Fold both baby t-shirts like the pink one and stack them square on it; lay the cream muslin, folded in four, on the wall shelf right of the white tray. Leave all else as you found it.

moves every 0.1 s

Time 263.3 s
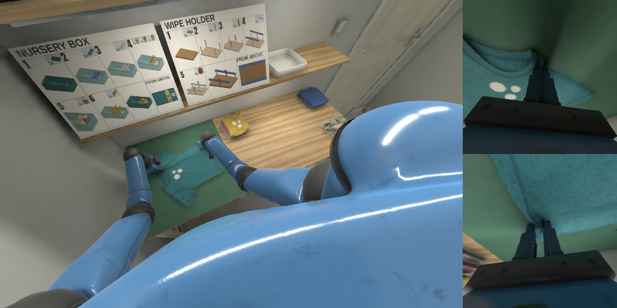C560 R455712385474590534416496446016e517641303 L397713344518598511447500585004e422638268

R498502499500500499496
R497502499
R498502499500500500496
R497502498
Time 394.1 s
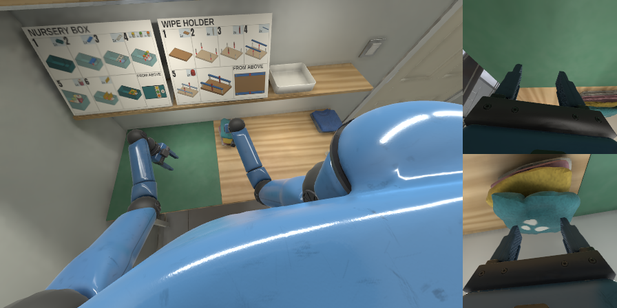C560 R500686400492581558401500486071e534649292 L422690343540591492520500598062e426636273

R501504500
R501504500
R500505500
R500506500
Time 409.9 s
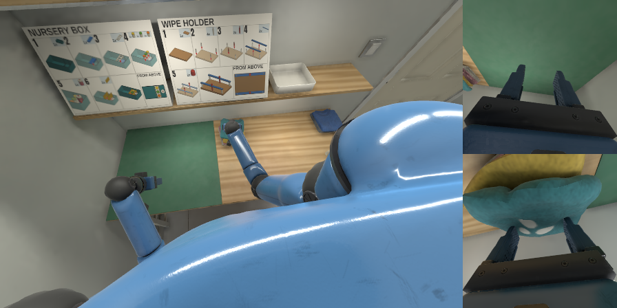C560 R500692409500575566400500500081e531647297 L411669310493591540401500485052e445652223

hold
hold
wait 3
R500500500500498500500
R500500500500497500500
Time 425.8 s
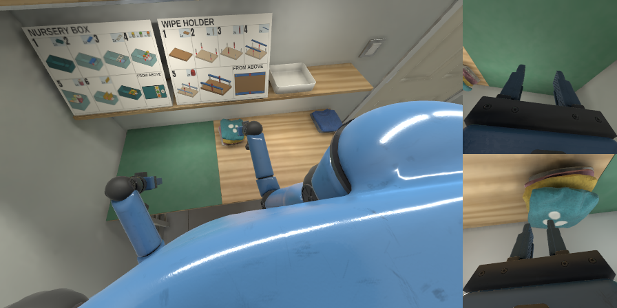C560 R515681394485579560403500476027e540651282 L411669310493591540401500485052e445652223

R510483472493493498500
R510486468493493498504
R510489468494494498500
R509491470494495498504
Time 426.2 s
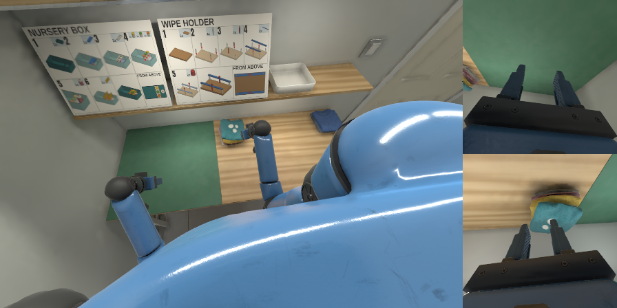C560 R520674379482585550406501465041e542652277 L411669310493591540401500485052e445652223

R508492470495496498500
R508493470496497498503
R507494469496497499500
R507495469496496499504
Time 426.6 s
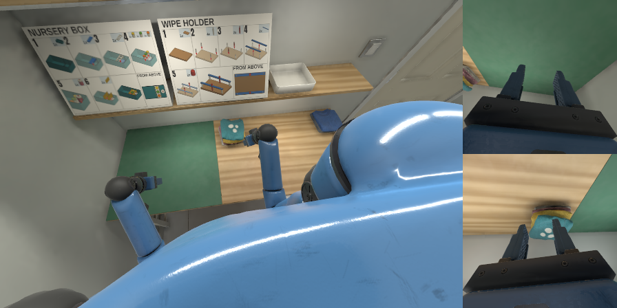C560 R523672367482588544408500461044e543652269 L411669310493591540401500485052e445652223

R507496468495496498500
R507497469495497498500
R505498475497498499500
R503499483498499499500
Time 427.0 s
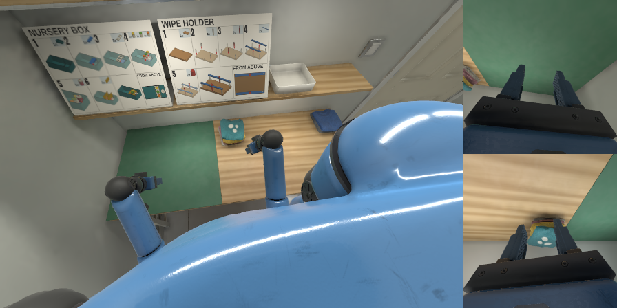C560 R526670354482591538410500457048e544652261 L411669310493591540401500485052e445652223

R502500492
hold
R500500500
hold
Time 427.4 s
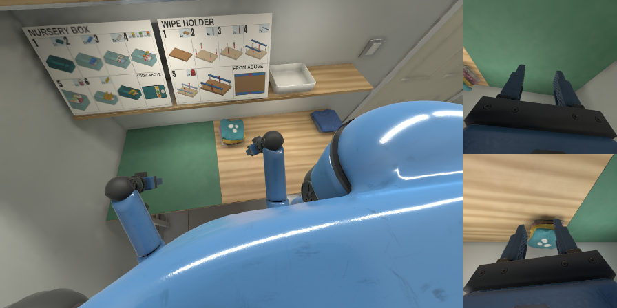C560 R526670352482591537410500456048e544652259 L411669310493591540401500485052e445652223

R499500500500499500500
R497503503503497498500
R495506507506494496500
R493508510508491494500
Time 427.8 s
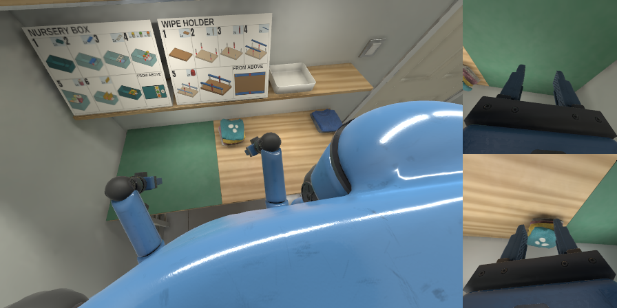C560 R525672354484590541413507451048e544652258 L411669310493591540401500485052e445652223

R492510513511489492497
R491511514512488491500
R491511514512488491500
R492510513512488492500
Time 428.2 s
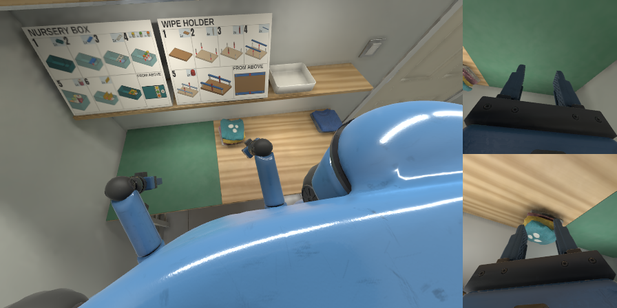C560 R521677361487583554426528439045e546651255 L411669310493591540401500485052e445652223

R493510513512488492500
R493510513512488492497
R494510513512489491495
R494510513512491489500
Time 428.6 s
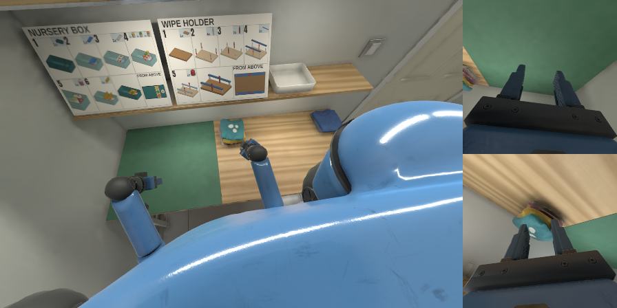C560 R518681366487575564440546434040e547651253 L411669310493591540401500485052e445652223

R494510513511492487500
R494510512511493486500
R495510512511494486500
R495510512511494487500
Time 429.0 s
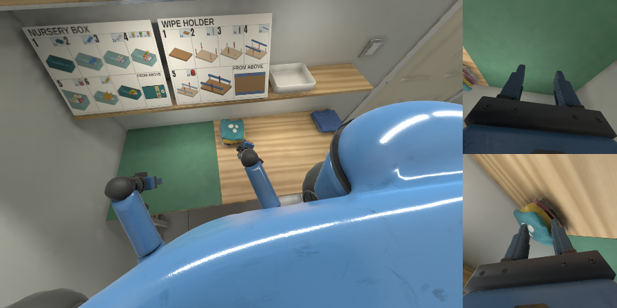C560 R515686372495564577462570439040e549651253 L411669310493591540401500485052e445652223

R495509512511494487497
R496509512511494486500
R496509512511494486500
R497509512511494486500
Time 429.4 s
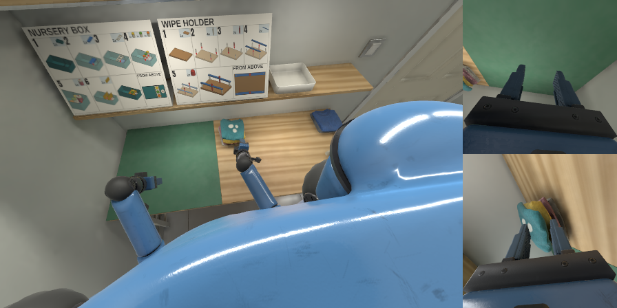C560 R514690377499553585481583448037e549651256 L411669310493591540401500485052e445652223

R497508511510494487500
R498506509508495490500
R499504506506497493500
R500502502503499496500
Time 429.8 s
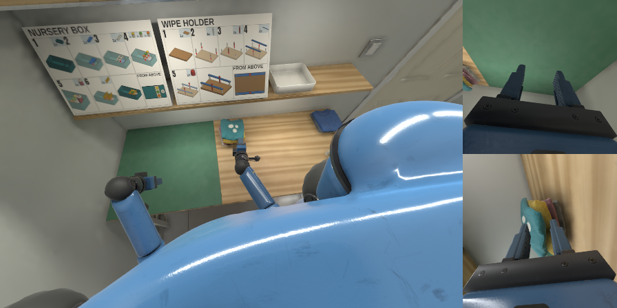C560 R513693381500541591500591459037e548652258 L411669310493591540401500485052e445652223

hold
R500500500
hold
hold
R500502502
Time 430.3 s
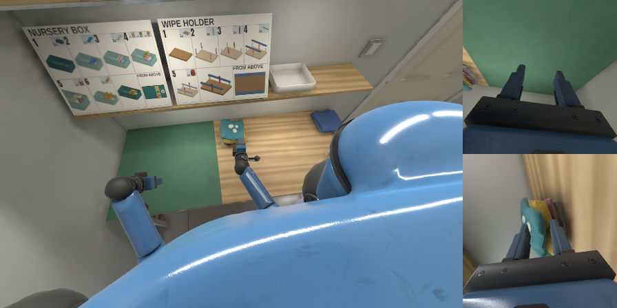C560 R512693382501541591500591459037e548652259 L411669310493591540401500485052e445652223

R500503504
R501504506
R501504508500499501500
R500504509
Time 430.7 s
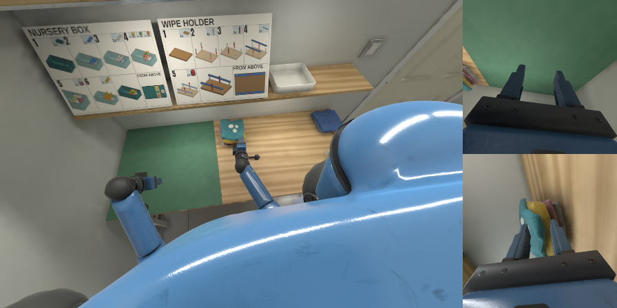C560 R513695385500541591500591459037e547652261 L411669310493591540401500485052e445652223

R500503509
R500502510
R500501510
R501502507
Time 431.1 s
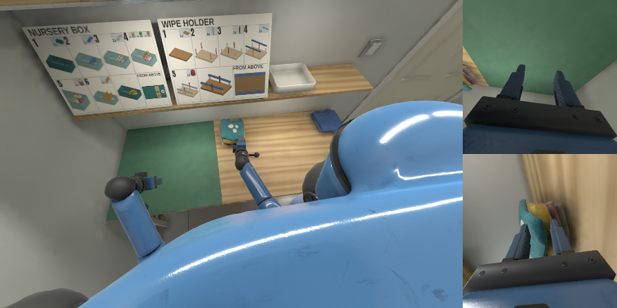C560 R513696389499541591500591459037e545652264 L411669310493591540401500485052e445652223

R500501505
hold
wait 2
R500499500500500500491
hold
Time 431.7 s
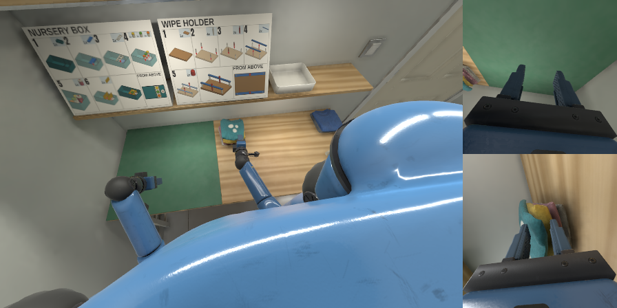C560 R513697390500541591500591459037e544652265 L411669310493591540401500485052e445652223

hold
hold
hold
hold
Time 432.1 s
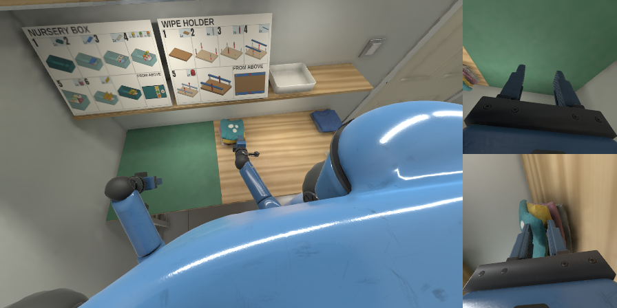C560 R513696390500541591500591459028e544652265 L411669310493591540401500485052e445652223

R500500500500500500492
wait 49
R500500500500500500490
R500499501500500500490
R500498502500500500490
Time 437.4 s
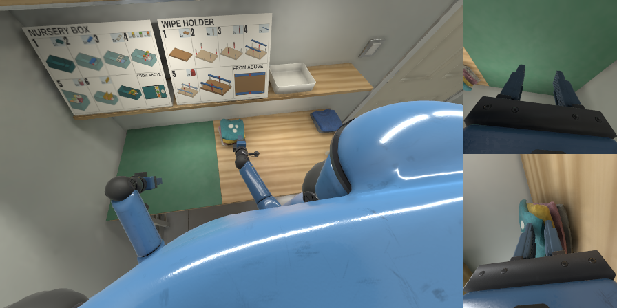C560 R513696390500541591500591459019e544652266 L411669310493591540401500485052e445652223

R500498502
R500499502500500500494
R500500501500500500495
hold
hold
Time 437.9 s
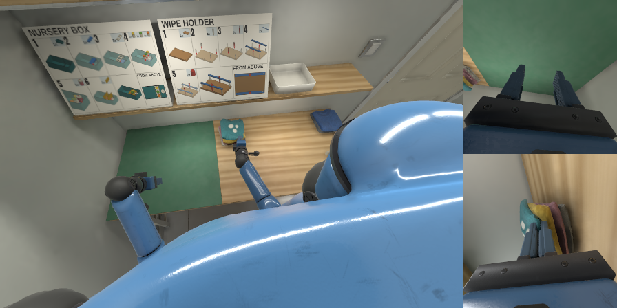C560 R513696391500541591500591459007e544652266 L411669310493591540401500485052e445652223

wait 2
R500497500501500500500
R500494500
R501492500502499500500
R501491500502498500500
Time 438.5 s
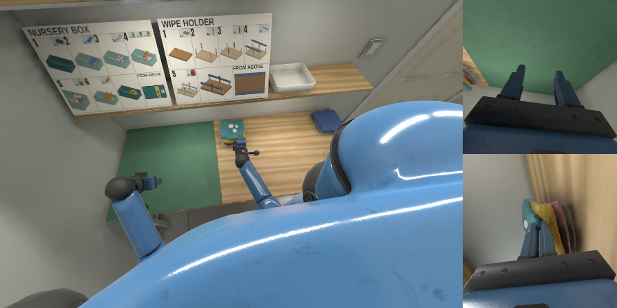C560 R513694391499540592500592460007e544652265 L411669310493591540401500485052e445652223

R501491500502498500500
R501492500502499500500
R502494501502497500500
R503494501502495500500
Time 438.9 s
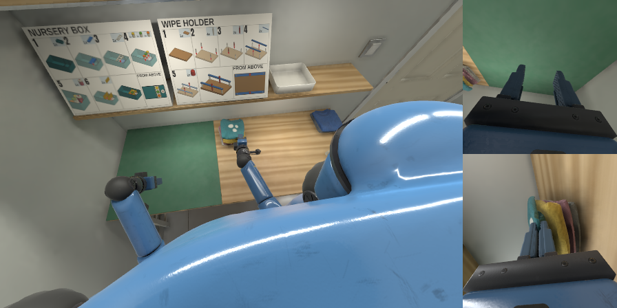C560 R513691391496537593502593463006e545652264 L411669310493591540401500485052e445652223

R505495501502494500500
R506495502502494500500
R506496503501494500500
R507497503501494500500
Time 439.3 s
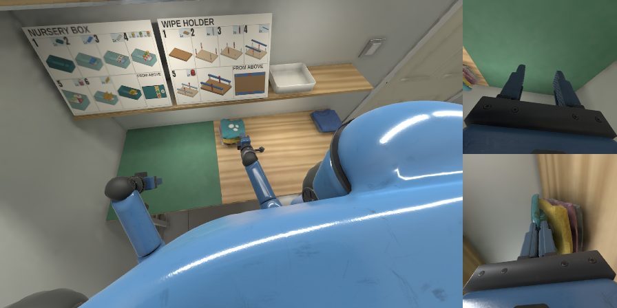C560 R515689392488535593504594465006e545652262 L411669310493591540401500485052e445652223

R507499502501493500500
R506500502501493500500
R505501502500494500500
R505501503500494500500
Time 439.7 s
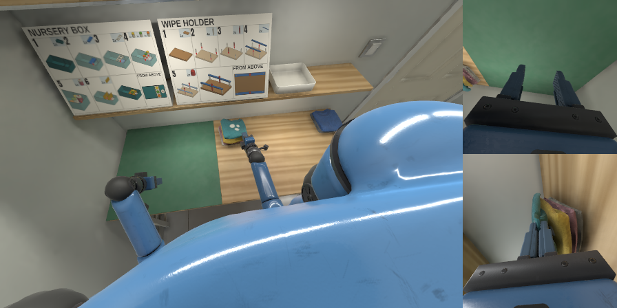C560 R518689393478534591508594467006e544652262 L411669310493591540401500485052e445652223

R504501502501495500500
R502501501501496500500
hold
hold
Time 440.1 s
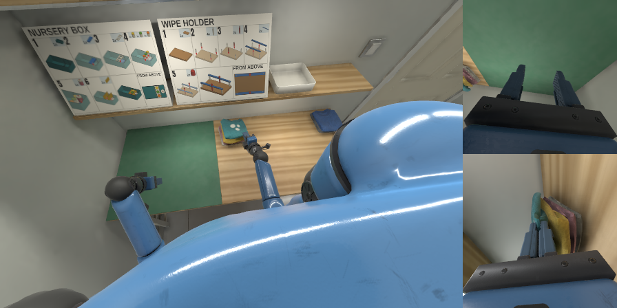C560 R520689394473534590509594468006e543652263 L411669310493591540401500485052e445652223

hold
hold
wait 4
R500501500
R499503499499501500500
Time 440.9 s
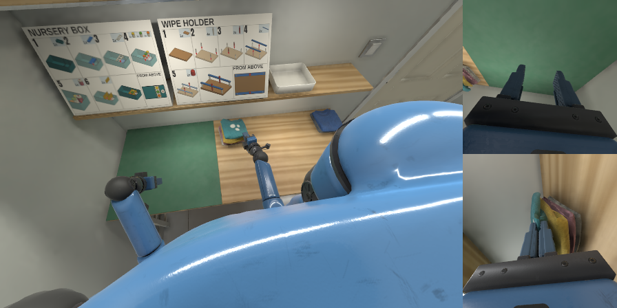C560 R520690394473534590510594468006e544652263 L411669310493591540401500485052e445652223

R498504499498502499500
R497505499498502499500
R497505500499502500500
R498505500499502500500
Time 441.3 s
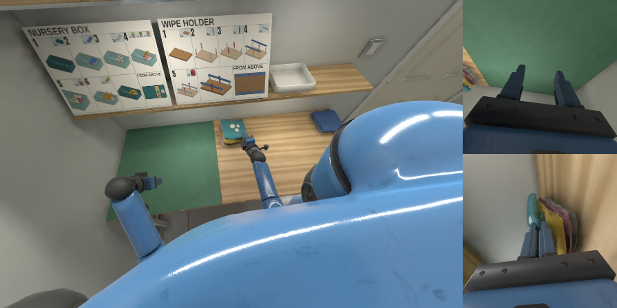C560 R518692393476536590509593465006e544652263 L411669310493591540401500485052e445652223

R499504500499502499500
R499503499
hold
R499500500
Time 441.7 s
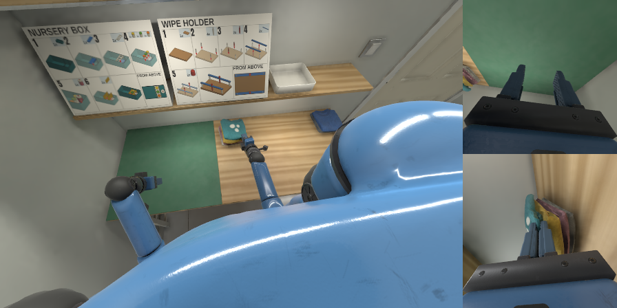C560 R518693393478537590509593464006e544652264 L411669310493591540401500485052e445652223

hold
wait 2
R500498501500500500504
R500496502499500500515
R500495502
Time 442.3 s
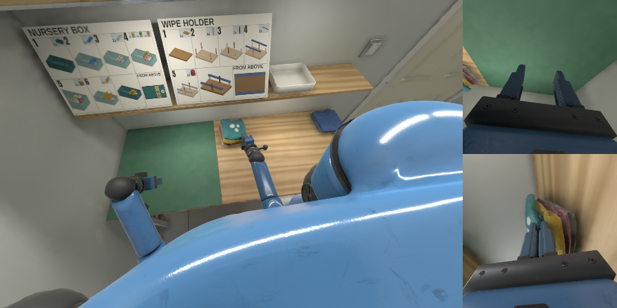C560 R518693394478538590509592463006e544652264 L411669310493591540401500485052e445652223

R499495502500500500525
R499495502
R499496502
R500497502
